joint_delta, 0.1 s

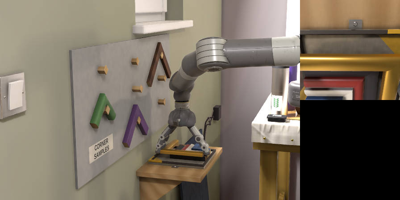R joints 25 88 -68 93 -68 -81 142, 259 -536 945, -1 1 -100, 55 -83 -1, 152, tips 0 -101 170, 30 97 174, 0 98 173, -30 99 173. Torso joints 986. Camera 1449 1015 1517, -54 -82 -18, -83 56 -2

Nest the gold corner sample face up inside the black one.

R496510498490490506514500t500515507i500497501m500493503r500488505
